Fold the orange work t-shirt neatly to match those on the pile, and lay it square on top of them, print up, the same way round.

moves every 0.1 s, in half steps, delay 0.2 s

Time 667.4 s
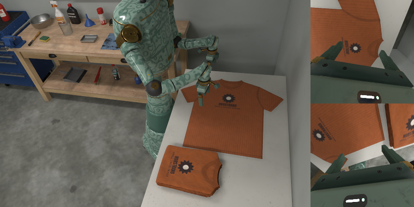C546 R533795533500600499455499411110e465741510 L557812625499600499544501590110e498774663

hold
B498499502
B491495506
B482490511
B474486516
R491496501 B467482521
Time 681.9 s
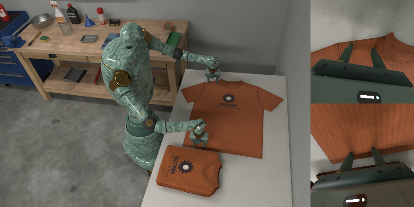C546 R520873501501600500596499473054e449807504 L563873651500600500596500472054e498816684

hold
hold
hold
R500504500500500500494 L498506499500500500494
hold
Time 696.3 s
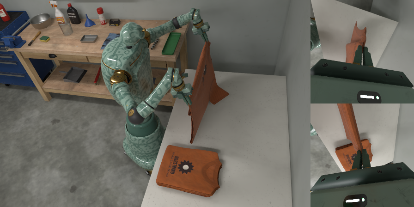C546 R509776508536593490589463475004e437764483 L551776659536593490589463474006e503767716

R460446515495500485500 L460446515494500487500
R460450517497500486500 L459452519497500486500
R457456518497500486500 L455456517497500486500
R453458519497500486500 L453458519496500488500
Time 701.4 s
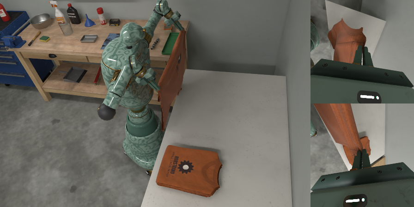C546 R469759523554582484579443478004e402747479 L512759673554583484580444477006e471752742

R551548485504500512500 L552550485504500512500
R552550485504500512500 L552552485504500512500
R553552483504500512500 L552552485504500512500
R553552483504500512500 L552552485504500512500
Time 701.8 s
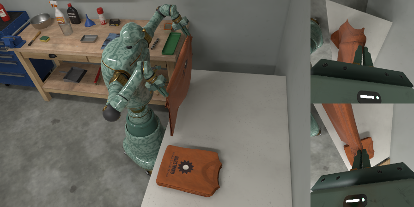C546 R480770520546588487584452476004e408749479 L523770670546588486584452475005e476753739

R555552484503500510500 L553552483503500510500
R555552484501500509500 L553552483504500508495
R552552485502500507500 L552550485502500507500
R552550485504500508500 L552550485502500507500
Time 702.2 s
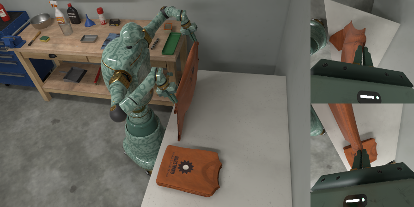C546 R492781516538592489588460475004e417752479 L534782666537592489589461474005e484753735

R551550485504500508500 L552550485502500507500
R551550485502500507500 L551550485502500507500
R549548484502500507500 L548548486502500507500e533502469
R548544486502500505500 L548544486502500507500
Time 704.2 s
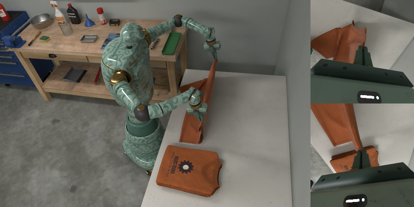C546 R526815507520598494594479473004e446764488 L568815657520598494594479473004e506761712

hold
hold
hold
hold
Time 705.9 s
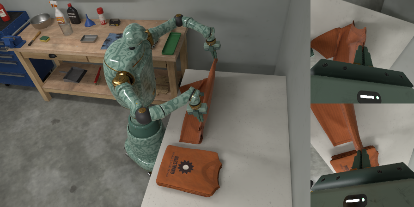C546 R525815507521598494594478473004e448764482 L568815657520598494594479473004e507761714

R475500521 L476498519 B514494500
R473498520 L475500521 B515494500
R473498520 L475500523 B515493500
R473500520 L473500522 B515493501
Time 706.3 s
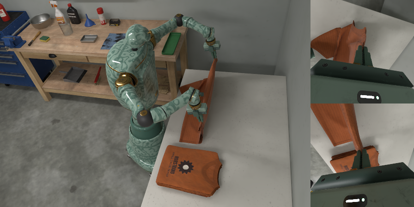C546 R525815507521598494594478474004e450763476 L567815657520598494594479473004e508761715

R471500521 L471498521 B515493501
R471498521 L473498522 B515493500
R475498521 L475498521 B515494500
R475498521 L476498519 B515494500
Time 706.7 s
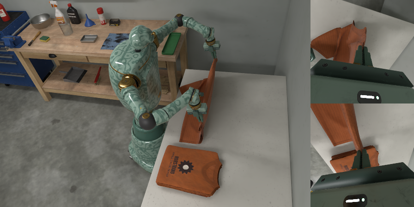C546 R525815507521598494594478474004e453763471 L567815657520598494594479473004e508762715

R476500519 L478500519 B514494500
R477500517 L476500519 B513494501
R477498517 L477498517 B512494501
R479498516 L481498516 B511495500
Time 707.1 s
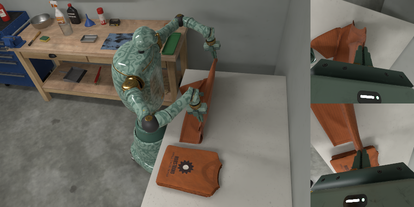C546 R525815507521598494594478474004e457762466 L568815657520598494594479473004e509762715

R482500515 L482498515 B510496500
R482500513 L484500513 B509496500
R485498512 L487500512 B508496500
R486498508 L488498508 B507497500
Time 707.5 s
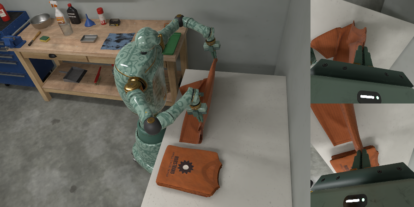C546 R525815507521598494594478474004e460762462 L567815657520598494594479473004e508763715

R492500505 L491498507 B505498500
R494500504 L493500506 B503499500
R494498504
hold
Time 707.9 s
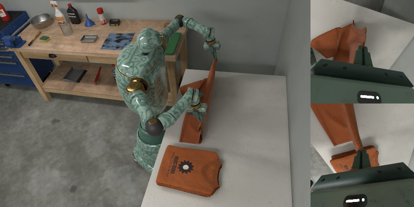C546 R525815507521598494594479474004e462762460 L567815657520598494594479473004e508763715

hold
hold
hold
hold
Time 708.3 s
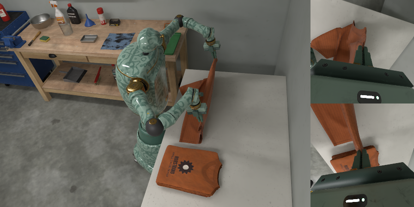C546 R525815507521598494594479474004e462762459 L567815657520598494594479473004e508763715

hold
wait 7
R510508497 L510508497
R522516493 L522516493
R531522490501500503500 L531522490501500503500
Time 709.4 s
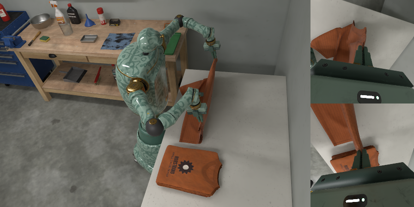C546 R525815507521598494594479474004e462762459 L567815657520598494594479473004e508763715

R536524490 L536524488
R536528490 L538528489
R538530489499500502500 L538530489
R541534487 L543532488502500501500
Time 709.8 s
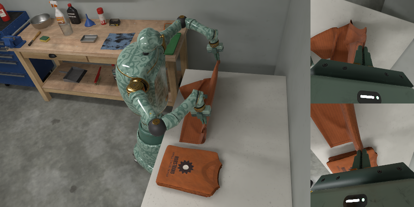C546 R531820505519598495594480474004e466764461 L574820655519598494594481473004e514764711

R545536487 L545536487501500503500
R548540486502500501500 L546540485
R546540485 L548540486
R548542486 L550542487
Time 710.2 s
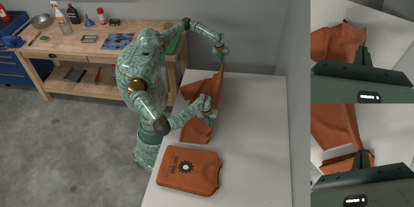C546 R540827503518598495595481474004e472768464 L583827653517598495594482473004e521766705

R551544485499500497500 L551542485500498496500
R551546485498502493500 L551544485498498493500
R551544485497502490500 L551546485497500490500
R551546485495500490500 L551546485498500489500
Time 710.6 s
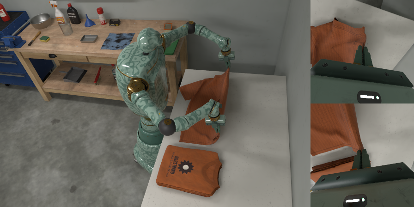C546 R551837500517598495595482474004e478774468 L594837649518598495595481473004e528770697

R551548485496500488500 L551546485498500489500e520522463
R548548486498500489500 L548548486497500490500
R545546487497500490500 L546546485497500490500
R543546488496500492500 L541546487499500491500
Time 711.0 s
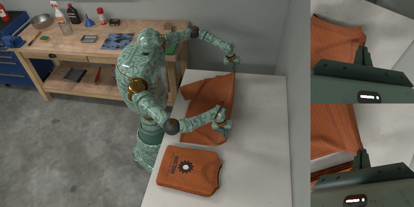C546 R562847496524597493593475473004e483781473 L605847646524597493593475474004e533776689

R540546489498500493500 L538546489
R536544490 L536544490499500497500
R531542490 L533542491
R527540491 L529540491
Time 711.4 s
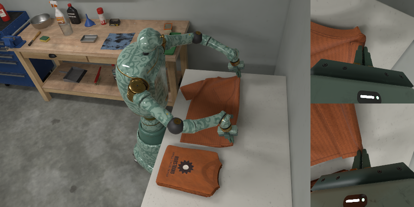C546 R572858494529595492592470474004e488787480 L614858644529595492592470474004e537783679

R526538493 L526538493
R522534493 L522532493
R517526494 L517528494
R510514497 L510516497
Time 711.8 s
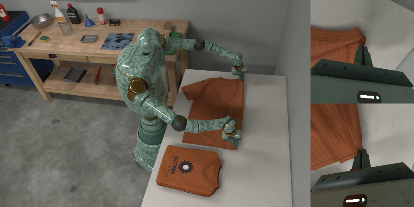C546 R578867492529595492592470474004e493793489 L621867642529595491592470474004e539790666

hold
hold
hold
hold
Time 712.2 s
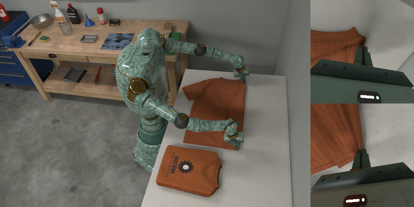C546 R580871491529595492592469474004e496795494 L623871641529595492592469474004e540793656

hold
R503498499500500500510 L502498501500500500510
R504496500 L504496500
R504496500 L503494497
R503494499500500500508 L503492497500500500508
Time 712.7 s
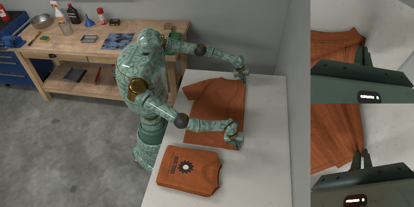C546 R580870491530595492592469474014e496795494 L623871641530595492592469474007e540793655

R503492499 L503492499
R503492499498500499508 L503490499500500500508
R502490501 L502490501
R500488500500500500500 L502488501
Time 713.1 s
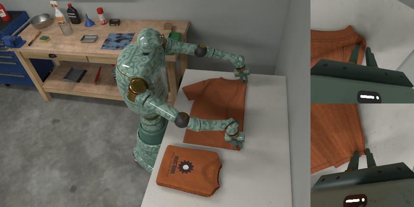C546 R581869491529595492592469474022e497794495 L624869641529595492592470474022e540792652

L500492500
hold
hold
hold
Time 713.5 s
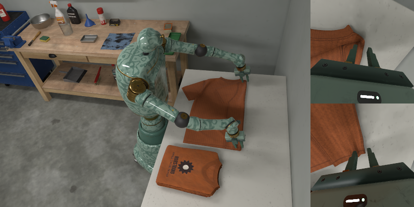C546 R582868491530595491592469474030e497793494 L625868641529595492592470474030e540791653

R493478502500500500507 L495478502499500497507
R488456504500500500515e484472462 L488456504501500498515
R479440505 L478442509500500500500
R474440507 L474438507e494456573
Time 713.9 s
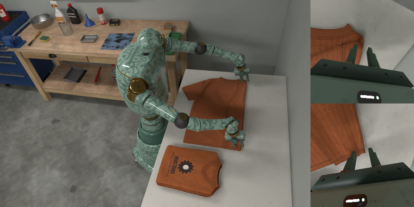C546 R581865491530595492592469474045e496793493 L624865641530595492591469474030e540790657

R465440508502500505500 L465438508500500504500e492454567
R457438512504500508500 L453438510501500509500e490456562
R442438517503500510500 L441438510502500511500
R432438522502500511500 L428436510504500512500
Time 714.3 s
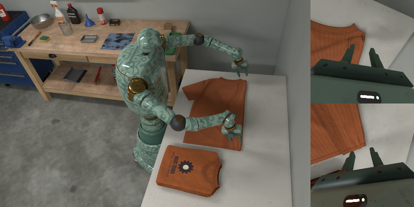C546 R575852493528596492592471474045e491785483 L618852642528596492592471474045e539782674

R421440524504500512500 L418438508504500512500
R416442524504500512500 L412442508504500512500
R414446526503500514500 L407448508504500512500
R415452528505500515500 L405454508503500514500
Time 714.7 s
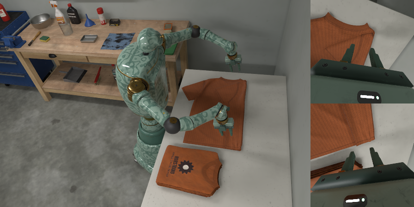C546 R560839497521598494594478473045e484778473 L602839644521598495594478474045e534773687

R417458529503500514500 L405458508501500513500
R421464528504500512500 L408464506502500511500
R424468527504500512500 L409468504502500511500
R426472526502500511500 L411470505502500511500e472478530
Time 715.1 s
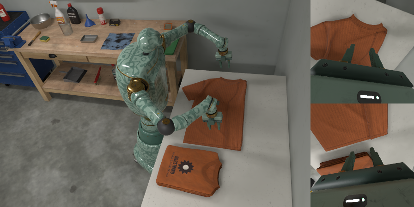C546 R542830503513599496595487473045e476771466 L583830645513599496595486473045e527767698

R431474525503500510500 L413474504502502511500
R433478524503500510500 L416478503503502510500
R438482524503500510500 L420484502503500510500
R446486520504500508500 L427486503503500510500
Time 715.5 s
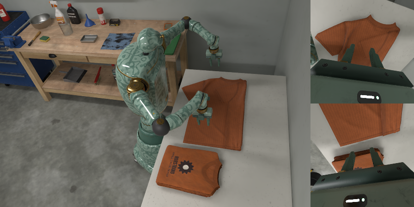C546 R527824508506600498596493472045e470766463 L564824646506600498596493472045e520763706

R453490519504500508500 L435490502504500508500
R460492515502500507500 L446492501502500507500
R477496511 L468496501
hold
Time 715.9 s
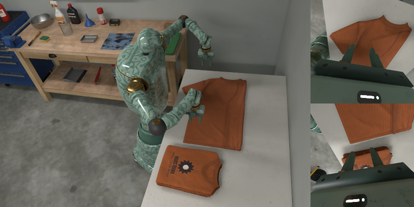C546 R516821513501600500596499472045e466764461 L549821646502600500596498473045e515762710

L498500499
R500500500
R498502499 L498502499
R496514500 L492516499
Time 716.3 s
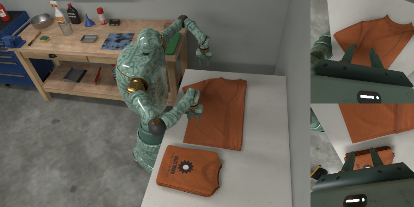C546 R514821513500600500596500472045e465763461 L547821646500600500596500473045e514762711

R493528502 L485534499
R491540501 L480548497
R489544500500500500497 L474554497500500500497
R487550500e494520498 L467556496
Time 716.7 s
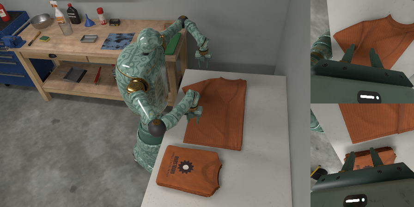C546 R513825514500600500596500472045e465765460 L545826645500600500596500472045e514764711

R487554501 L463558495
R485556501 L459560495
R485556501 L455560496
R485556501 L451558495
